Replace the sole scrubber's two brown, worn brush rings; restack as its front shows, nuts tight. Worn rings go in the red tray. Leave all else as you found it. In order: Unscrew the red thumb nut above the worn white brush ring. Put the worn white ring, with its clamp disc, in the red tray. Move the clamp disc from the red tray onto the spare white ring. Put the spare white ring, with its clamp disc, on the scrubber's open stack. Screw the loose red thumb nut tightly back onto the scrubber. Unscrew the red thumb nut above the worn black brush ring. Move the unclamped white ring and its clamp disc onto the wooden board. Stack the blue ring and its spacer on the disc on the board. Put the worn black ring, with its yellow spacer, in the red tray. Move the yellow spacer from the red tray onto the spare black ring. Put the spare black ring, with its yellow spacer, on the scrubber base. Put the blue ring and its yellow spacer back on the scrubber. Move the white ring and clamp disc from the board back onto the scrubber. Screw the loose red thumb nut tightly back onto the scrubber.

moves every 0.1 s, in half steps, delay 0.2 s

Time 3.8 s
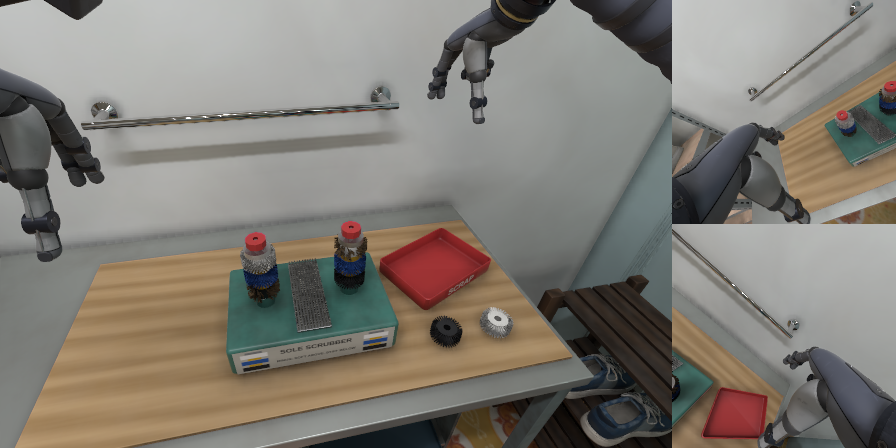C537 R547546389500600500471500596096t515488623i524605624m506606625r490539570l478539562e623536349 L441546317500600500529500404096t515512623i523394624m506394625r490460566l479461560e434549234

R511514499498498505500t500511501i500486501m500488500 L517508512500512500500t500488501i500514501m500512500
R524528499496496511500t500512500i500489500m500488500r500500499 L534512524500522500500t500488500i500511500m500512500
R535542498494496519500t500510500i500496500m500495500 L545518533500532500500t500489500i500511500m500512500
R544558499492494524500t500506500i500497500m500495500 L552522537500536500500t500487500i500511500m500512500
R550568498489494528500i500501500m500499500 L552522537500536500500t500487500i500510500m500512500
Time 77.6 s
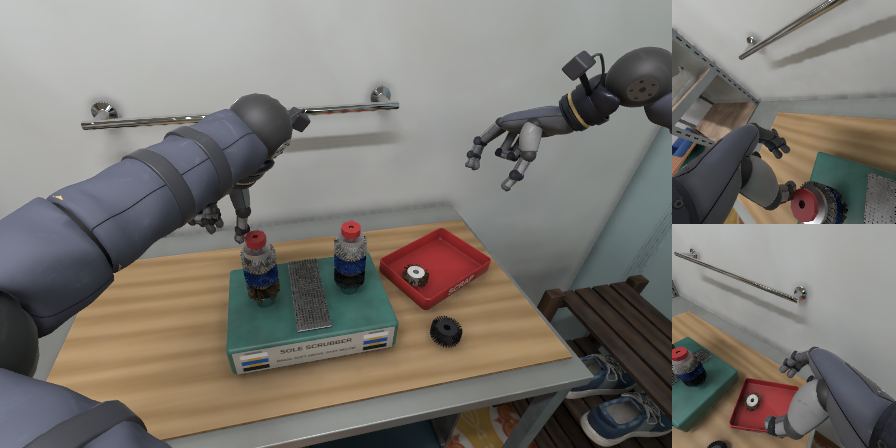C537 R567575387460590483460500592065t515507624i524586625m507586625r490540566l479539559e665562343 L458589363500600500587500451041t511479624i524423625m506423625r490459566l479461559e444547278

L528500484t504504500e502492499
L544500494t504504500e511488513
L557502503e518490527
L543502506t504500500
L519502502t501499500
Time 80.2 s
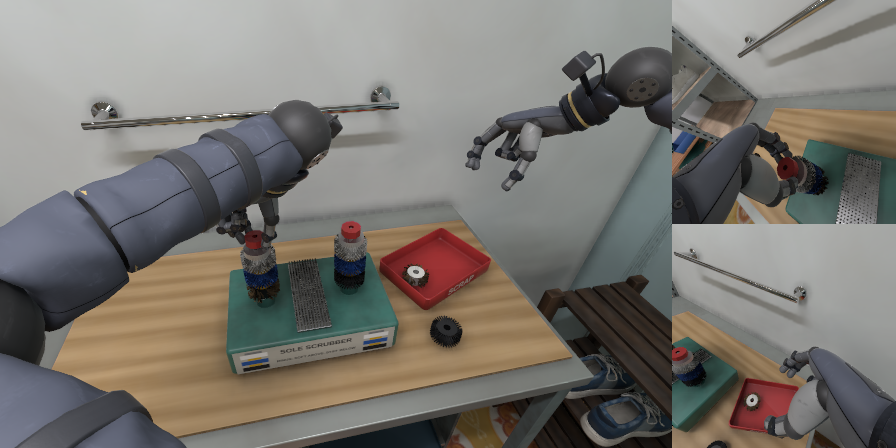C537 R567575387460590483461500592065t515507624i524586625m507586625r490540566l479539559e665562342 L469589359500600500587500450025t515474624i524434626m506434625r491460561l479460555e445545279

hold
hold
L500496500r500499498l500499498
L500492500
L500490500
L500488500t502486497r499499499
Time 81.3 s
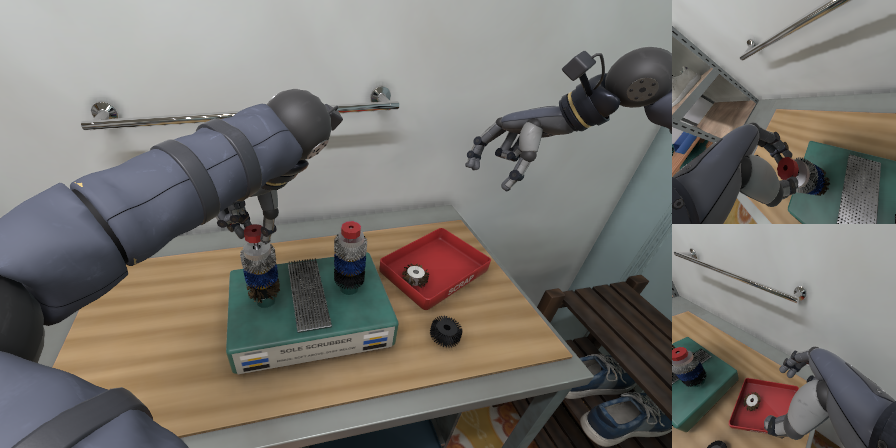C537 R567575387460590483461500592065t515507624i524586625m507586625r490540566l479539559e665562342 L469586359500600500587500450025t516474624i524434625m506434625r490458556l478458551e446544279

hold
hold
L499492498
L497482495
L488482486500506500500
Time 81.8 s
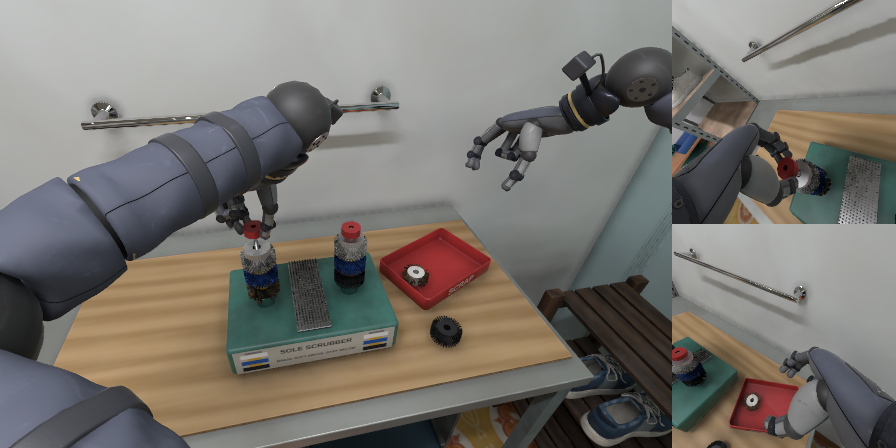C537 R567575387460590483461500592065t515507624i524586625m507586625r490540566l479539559e665562342 L469584359500600500587500450025t516474624i524434625m506434625r490458556l478458551e446543279

R499500498 L478486473500514500500
R487500497 L465488457500524500500
R474502493500498500500 L454488442500530500500
R451502486 L446488435500532500500
R429504482500496500500 L445488433500532500500e466524399
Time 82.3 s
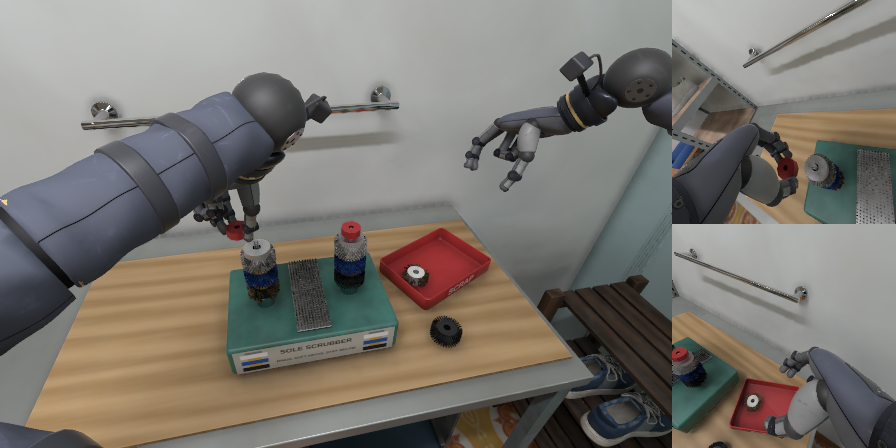C537 R565575387460590482460500592065t515507624i524586625m507586625r490540566l479539559e664562343 L463580352499600500580501439025t516474624i524434625m506434625r490458556l478458551e441544271

R410508480500494500500 L445490433500534500500e473526395
R398510479500494500500 L445490433500534500500e481530398
R393508477500494500500 L445488433499534498500
R395506476500494500500 L445488433497534499500
R396508475501494502500 L450490440498530501500
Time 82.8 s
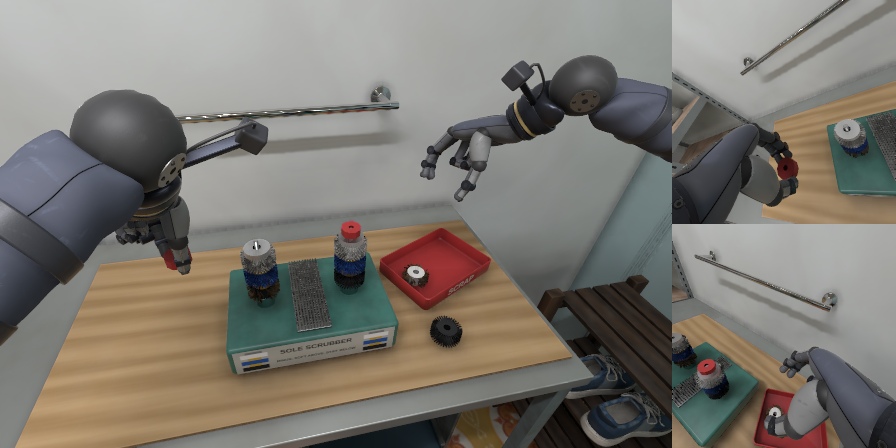C537 R543577381461590480456501590065t515507624i524586625m507586625r490540566l479539559e649561350 L449577333499600501557501418025t516474624i524434625m506434625r490458556l478458551e433551243

R395508476503494501500 L457492450500526500500
R395508476502494499500 L471494463500520500500
R395510476500496500500 L482494477500512500500
R397512477501496502500 L491498491
R397516477501494502500
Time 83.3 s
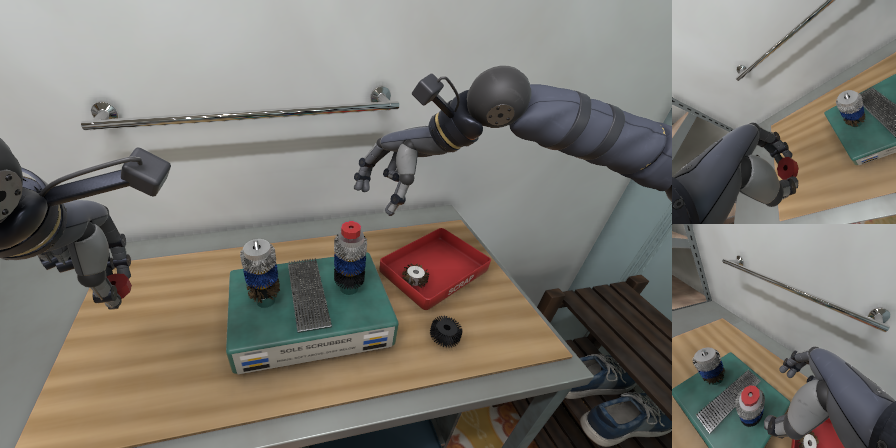C537 R514579374463590478451501587064t515507624i524586625m507586625r490540566l479539559e624560354 L438575320500600501536501407025t516474624i524434625m506434625r490458556l478458551e434559225

R400526478501494502500
R404540476500494500500
R409550478500494500500
R413554478501494502500e423500475
R424548473e440480474
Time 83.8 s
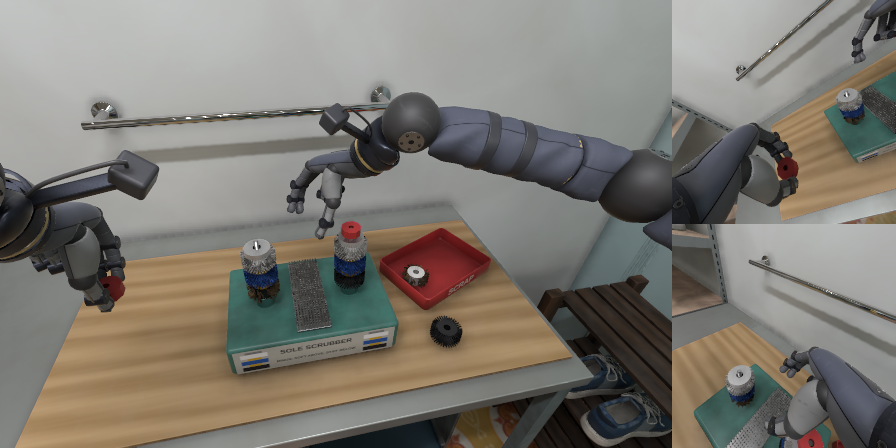C537 R487587367464590476446501584064t515507624i524586625m507586625r490540566l479539559e599560351 L437575319500600500535500406025t516474624i524434625m506434625r490458556l478458551e434560224

R439532470e447482475
R458520474
R474512484
R490508494
Lt500486496m500506498r500499500
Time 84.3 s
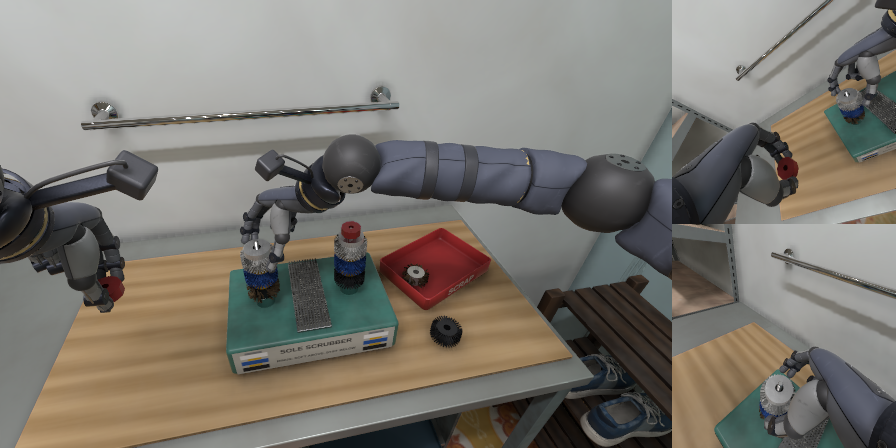C537 R470596359464590476444500583064t515507624i524586625m507586625r490540566l479539559e583559344 L437575319500600500535500406025t516474624i524434625m506434625r490458556l478458551e434560224

hold
hold
hold
hold
hold
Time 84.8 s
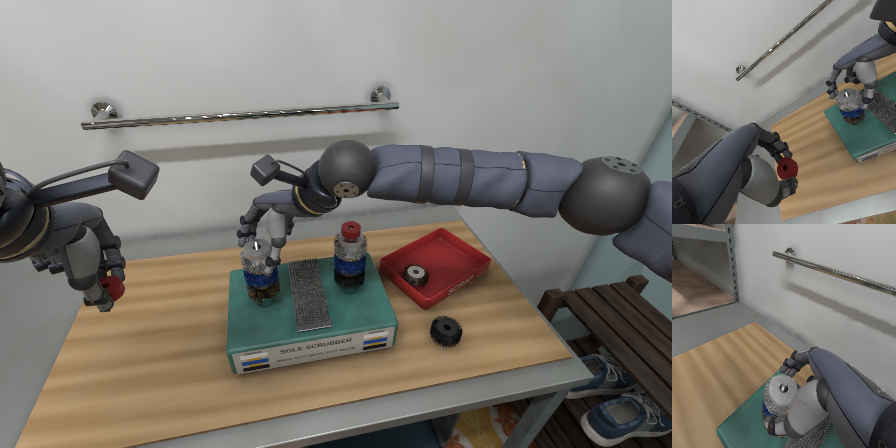C537 R469597359464590476444500583064t515507624i524586625m507586625r490540566l479539559e581559343 L437575319500600500535500406024t515474624i524434625m506434625r490457556l478458551e434560224

Rt500509500i500491500m500492500
Rt500503500i500499500m500499500
Rt500507500i500497500m500497500r500500499l500500499
Rt500504500i500495500m500495500r500500501l500500501
Ri500495500m500495500
Rt500504500i500495500m500495500r500500501l500500501
Rt500502500i500499500m500499500
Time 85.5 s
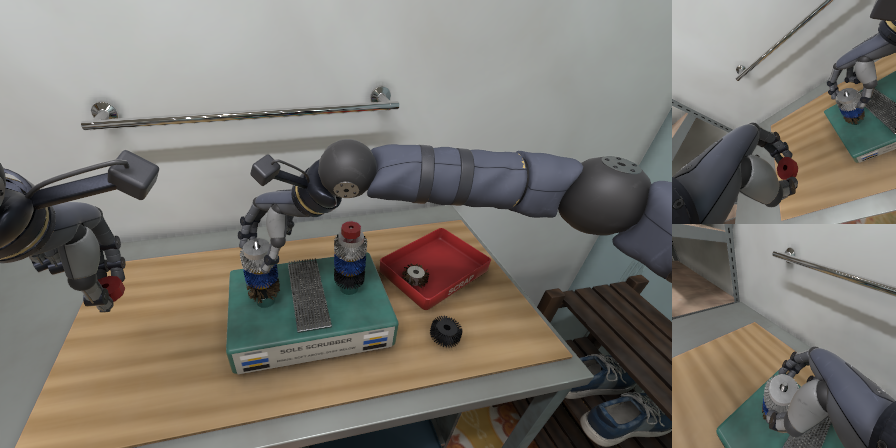C537 R469597359464590476444500583051t515514624i524579625m507580625r490540566l479539559e581559343 L437575319500600500535500406024t515474624i524434625m506434625r490457556l478458551e434560224

Rt500508499i499497499m500497499r500500498l500500498
Rt501513498i499495499m499494498r500500497 Lt502487497
Rt501515498i499494499m499493498r500500497l501500497
R500494500t501515498i500492499m500492498r500500497
R500482500r500500497l501501497
R500462500m500492499r500500497
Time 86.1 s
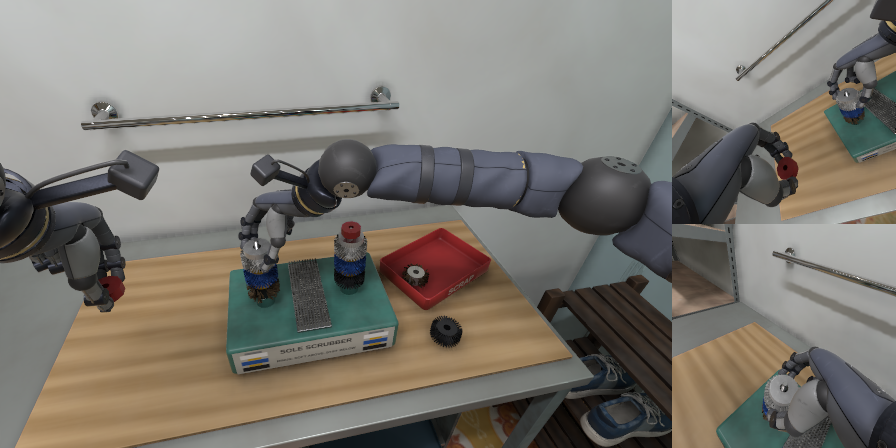C537 R469597359464590476444500583048t515515624i523578625m506579625r490540564l479539557e581559343 L437575319500600500535500406025t516474624i524434625m506434625r490457556l478458551e434560224

R502440499t500515498r500500497l500500498 L502498499
R506432504r500500497l500500498e497450495
R512438510500502500500e503454496
R525458528500504500500t501515498r500501497l500501498e518472505
R543484548500508500500
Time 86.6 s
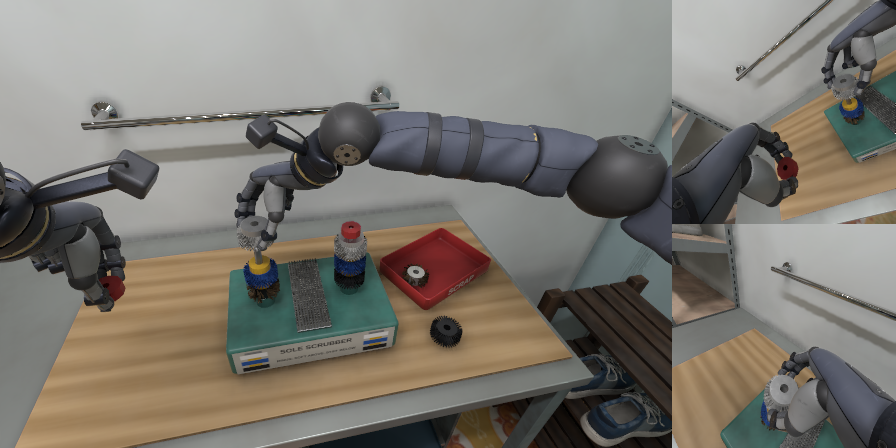C537 R470584360464590476444500583048t515515624i524577625m506579625r490540559l479540554e581552342 L437574319500600500535500406025t516474624i524434625m506434625r490457556l478458551e434560224

R557510561500512500500
R564534567500514500500r499501499l500501499
R564550567498514501500
R561558566500512500500
R559566562500512500500r500502499l500500499e544542521
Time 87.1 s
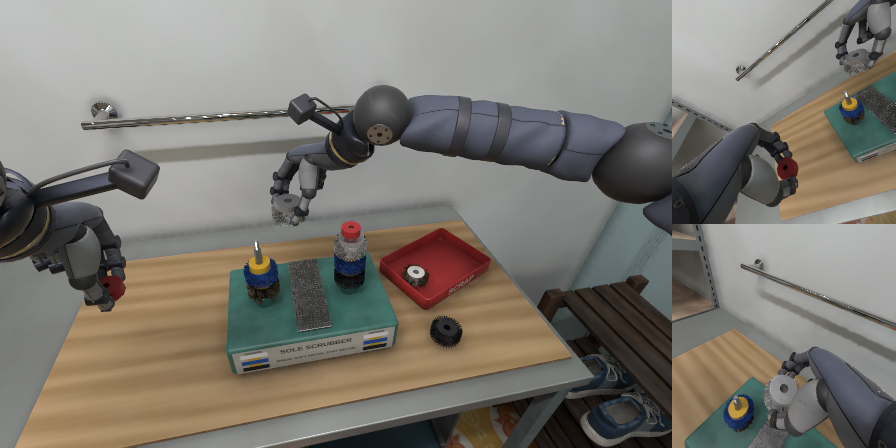C537 R483585374462590480453500588048t515515624i524577625m506579625r490541557l478541552e591550346 L437575319500600500535500406025t516474624i524434625m506434625r490457556l478458551e434559224

R558566563500514500500e539544516
R558566563500514500500
R559564562500514500500
R559564562500514500500
R559564562502514499500
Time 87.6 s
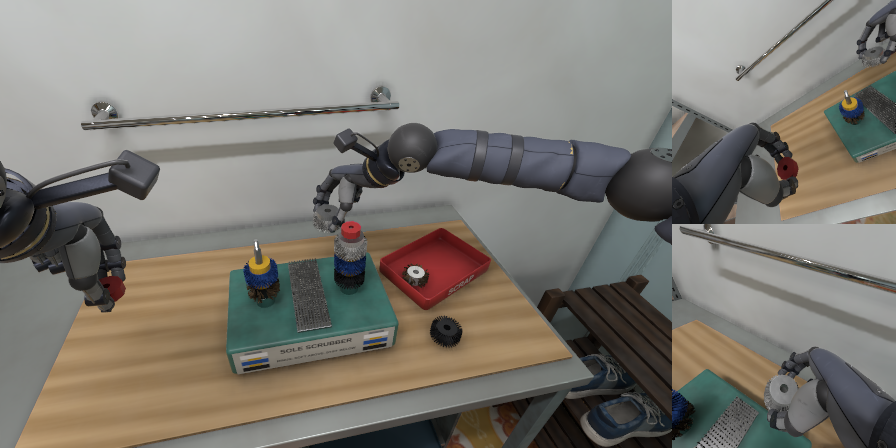C537 R498603392459590484464500593048t515515624i524577625m506579625r490543556l478541551e603561352 L437575319500600500535500406025t516474624i524434625m506434625r490457556l478458551e434560224

R559566562502514499500
R558566563500516500500
R551566555500514500500
R542566544500510500500
R527566527500506500500
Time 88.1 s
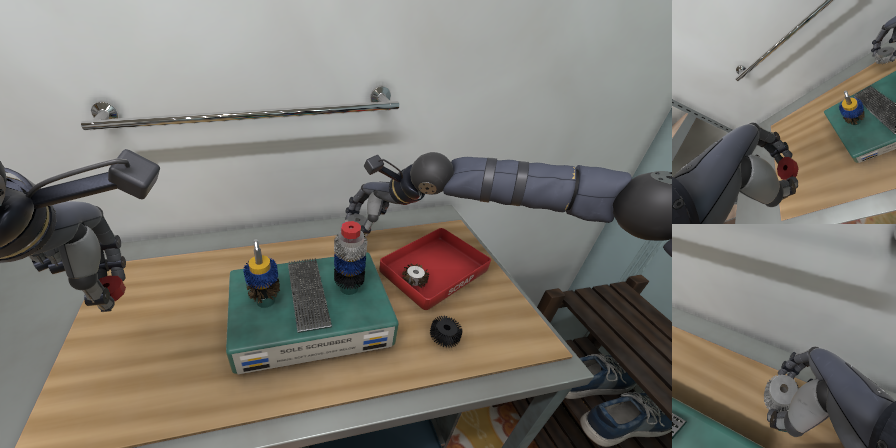C537 R513621410458590490477500597048t515515624i524577625m506579625r490543556l478541551e611570353 L437575319500600500535500406025t516474624i524434625m506434625r490457556l478458551e434560224

R511562513
R501550502
R499532498
R502518499
hold
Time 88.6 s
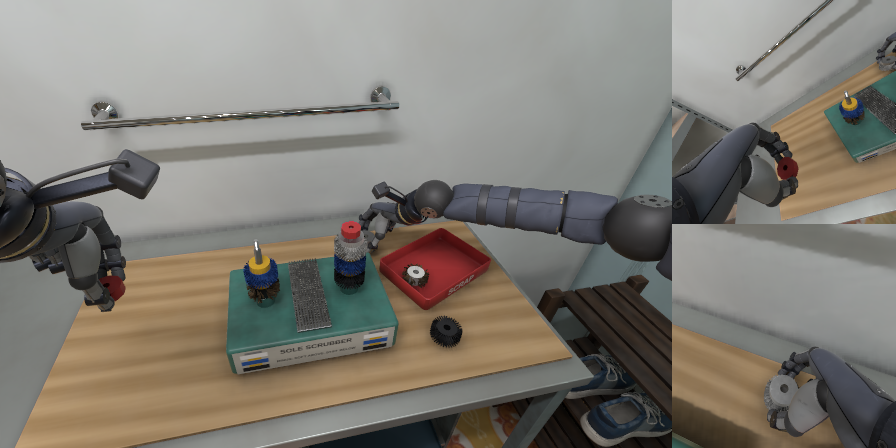C537 R518637415457590491481501598048t515515624i524577625m506579625r490543556l478541551e611579352 L437575319500600500535500406025t516474624i524434625m506434625r490457556l478458551e434560224

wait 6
R500500500t501508499i499497500m500496499
Rt500501500i500500501m500499500
R500498500t500498500i500502500m500502500
Rt500497500i500503500m500503500
R500490500t500496500i500504499m500504500
R500476500t500493500i500507500m500506500r500499502l500499501
R496456497t500495500r500497504l501497503
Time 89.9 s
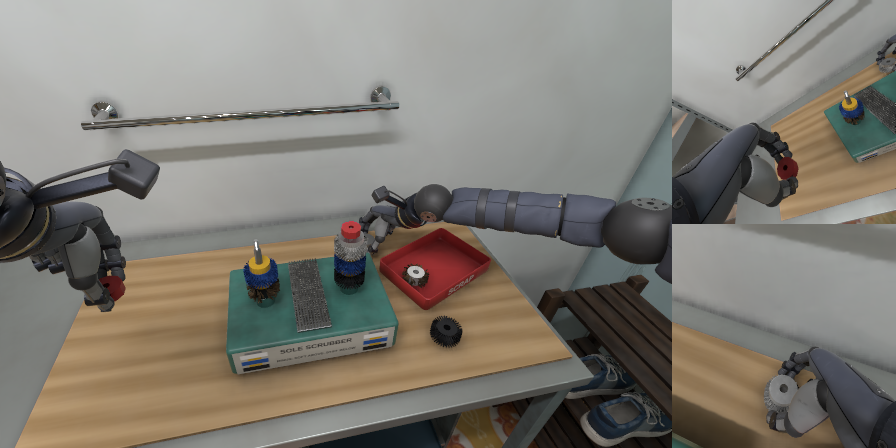C537 R518638415457590491481500598052t515513624i524579625m506581625r490543556l478541551e610580352 L437575319500600500535500406025t516474624i524434625m506434625r490457556l478458551e434560224

R490440494r500499505l501498505
R472436485500494500500r500499503
R452440475500490500500r500501504
R434448465500486500500l500501503
R424454459500484500500r500500503
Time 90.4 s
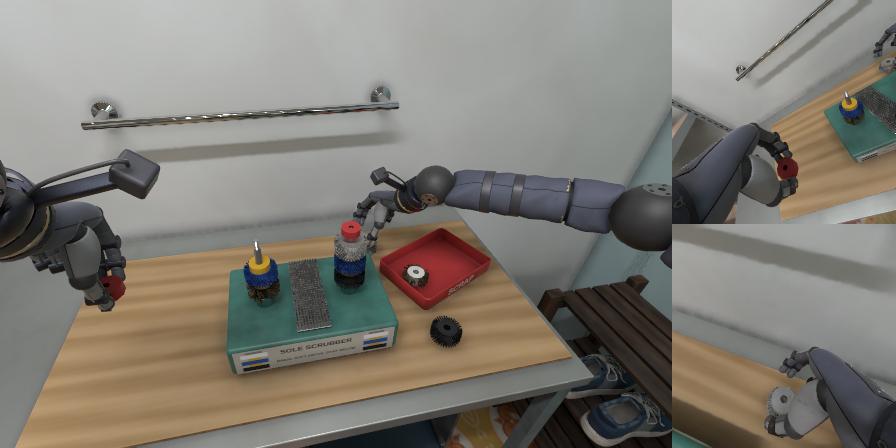C537 R517628414457590491480500598064t515507624i524586625m506587625r490541560l479539555e611574353 L437574319500600500535500406025t516474624i524434625m506434625r490457556l478458551e434560224

R422456454500484500500l500500502
R426458449500484500500r500500502l500500501
R431460440500484500500r500499501l500500501
R436462433500484500500r500499501l501500501
R444468423500484500500r500499501
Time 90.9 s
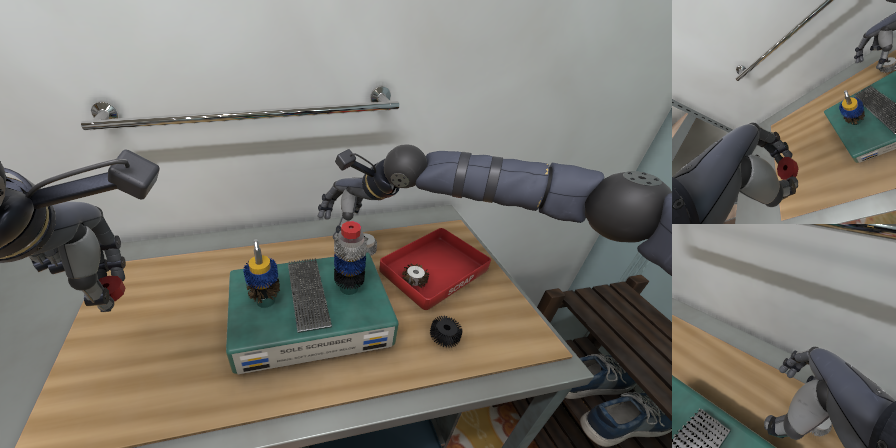C537 R496614401459590485466500594064t515507624i524586625m506587625r490541564l478540558e597568350 L437575319500600500535500406025t516474624i524434625m506434625r490457556l478458551e434560224

R452472416500484500500
R462476414500484500500
R467480409500484500500
R469484415500484500500
R468490425500486500500
